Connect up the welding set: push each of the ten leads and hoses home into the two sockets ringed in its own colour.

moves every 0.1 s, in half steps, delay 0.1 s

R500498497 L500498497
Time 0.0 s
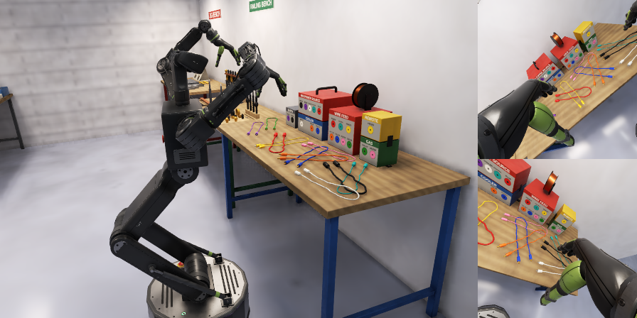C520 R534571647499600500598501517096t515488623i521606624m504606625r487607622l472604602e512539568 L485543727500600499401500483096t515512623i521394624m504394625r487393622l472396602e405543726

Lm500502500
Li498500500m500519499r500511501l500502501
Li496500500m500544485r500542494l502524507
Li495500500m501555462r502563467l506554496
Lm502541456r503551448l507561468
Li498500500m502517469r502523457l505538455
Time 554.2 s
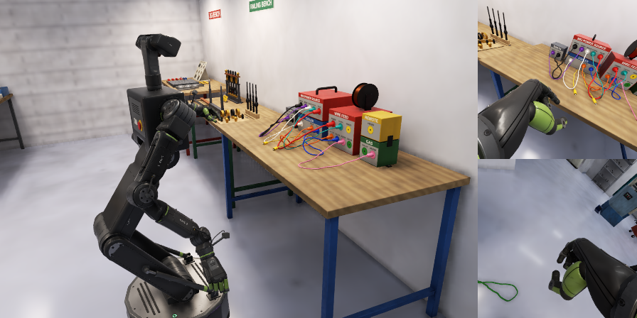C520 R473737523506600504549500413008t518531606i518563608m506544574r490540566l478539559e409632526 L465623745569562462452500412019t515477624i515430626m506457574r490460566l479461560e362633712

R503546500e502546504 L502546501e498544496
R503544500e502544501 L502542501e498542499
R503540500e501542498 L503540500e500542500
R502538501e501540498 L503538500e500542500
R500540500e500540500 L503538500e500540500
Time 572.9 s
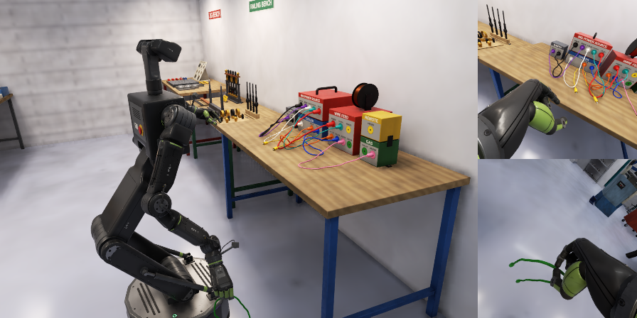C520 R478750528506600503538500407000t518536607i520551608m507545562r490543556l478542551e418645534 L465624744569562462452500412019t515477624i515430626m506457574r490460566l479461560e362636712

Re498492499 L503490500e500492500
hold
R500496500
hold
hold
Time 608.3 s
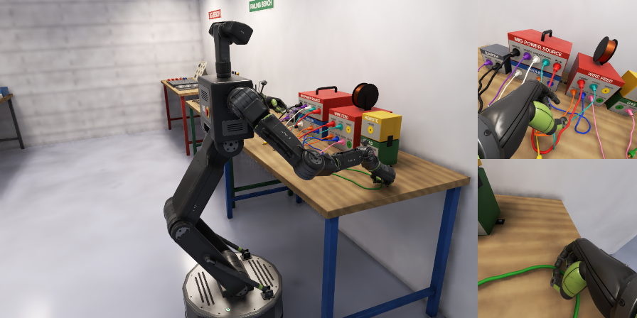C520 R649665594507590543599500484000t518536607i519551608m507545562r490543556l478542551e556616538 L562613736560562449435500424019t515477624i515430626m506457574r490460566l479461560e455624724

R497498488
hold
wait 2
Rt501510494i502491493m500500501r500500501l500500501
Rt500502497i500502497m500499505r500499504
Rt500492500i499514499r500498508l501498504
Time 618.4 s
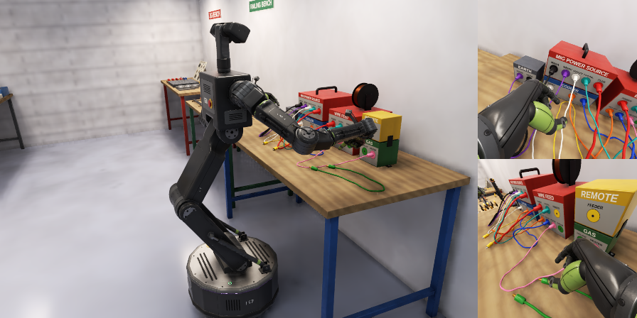C520 R618636640448574542563500577019t515523624i515570625m506543574r490540566l479539559e559605573 L555613785562562452439500421019t515477624i515430626m506457574r490460566l479461560e448624768

R484580508
R487570508
R490548507
R492528504
R496510502
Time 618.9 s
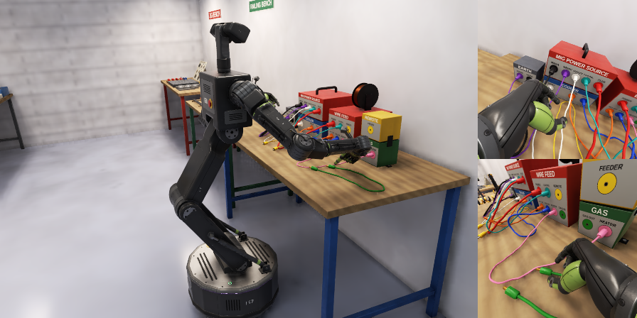C520 R615655642448574542563500577019t515523624i515570625m506543574r490540566l479539559e556612576 L555613785562562452439500421019t515477624i515430626m506457574r490460566l479461560e448624768

hold
R498498499
hold
Rt500501500i500499500
R496500502t501506499i501495499m500500499r500500499
R494500505500502500500t500504500i500497500m499500500r500500501
R490502507t501507499i501494499m500500499r500500499
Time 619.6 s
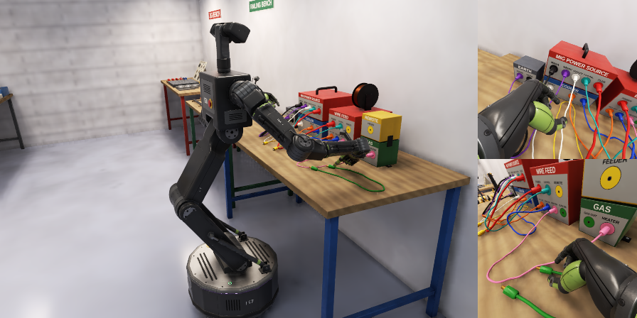C520 R614656642449574543564500577014t515526624i516567625m506543574r490540566l479539559e556613577 L555613785562562452439500421019t515477624i515430626m506457574r490460566l479461560e448624768

R490500507500502500500t500498500i500501500m500500501r500500501
R492500507t500506499i500494499m500500499r500500499l500500499
R492502507500502500500t499500500i499500500m500500501r500500501l499500500
R491502508t501508498i501493498m500500498r500500498l500500499
R490502507t500496501i500504501m500500501r500500501l500500501
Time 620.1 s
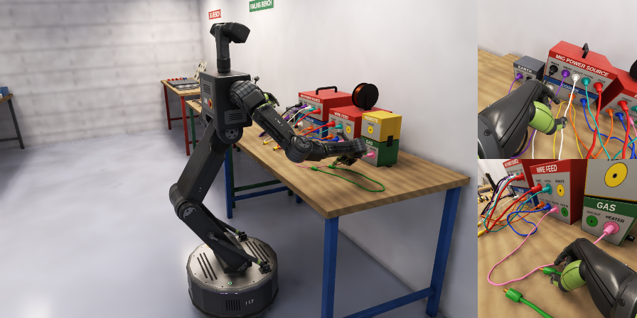C520 R612657645449574543565500576008t515531623i515563624m506543574r490540566l478539559e554614576 L555613785562562452439500421019t515477624i515430626m506457574r490460566l479461560e448624768

R491504506500502500500
R494504505r500500501
R494506505
R495508504i499500500
R496510502
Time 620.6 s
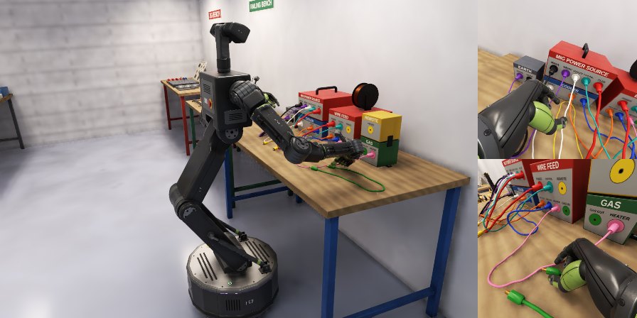C520 R610659646449574544566500575013t515527624i516567625m506543575r490540566l479539560e553615576 L555613785562562452439500421019t515477624i515430626m506457574r490460566l479461560e448624768

R497510500
R496510499
R497508500
R497508500
R497510500
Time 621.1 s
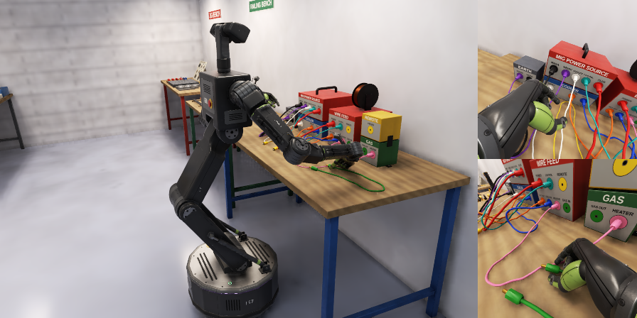C520 R610662647450574544566500575013t515527624i515566625m506543575r490540566l479539560e552616577 L555613785562562452439500421019t515477624i515430626m506457574r490460566l479461560e448624768

R498498499i500501500
R497496498
Ri500502500
hold
Ri499501501
hold
R497498500t500505500i500496500
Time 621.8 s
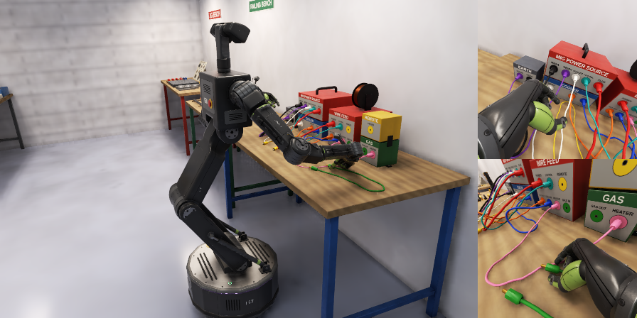C520 R610662647449574544566500575014t515527624i515567626m506543575r490540566l479539560e552616577 L555613785562562452439500421019t515477624i515430626m506457574r490460566l479461560e448624768

Ri500494500
Rt500505500i501493500
Rt500504500i501493500
Rt500504500i501492499
Rt500504500i501491499
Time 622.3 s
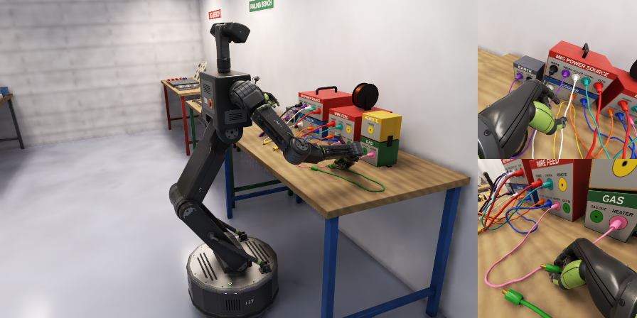C520 R610662647450574544566500575006t515532625i516562627m506543575r490540566l479539560e552616577 L555613785562562452439500421019t515477624i515430626m506457574r490460566l479461560e448624768

Rt500505499i501491498
R496500499500500500500t502519493i504477491m500500497r500500498l500500498
Rt504533485i507465482r500500497l501500497
Rt505537481i508461478m500500497r500500497
Rt504536482m500500497r500500497l501501497
